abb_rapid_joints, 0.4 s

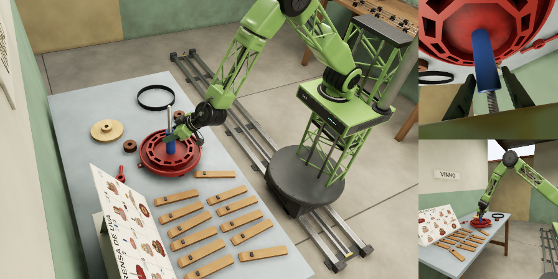R joints -7 45 108 -96 34 139, 944 -28 920, 50 -51 -71, 71 70 0, 54. Torso joints 638. Base. Camera 1268 845 1819, -37 -61 -70, -89 45 7
MoveAbsJ [-7.1,44.5,108.0,-95.7,34.5,139.4], vmax, fine, tool0;
g_MoveTo 54.2;
Set_torso [638.4];
Set_base [0.0,0.0,0.0];

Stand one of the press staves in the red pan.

MoveAbsJ [-7.3,44.1,108.3,-95.3,34.5,139.1], vmax, fine, tool0;
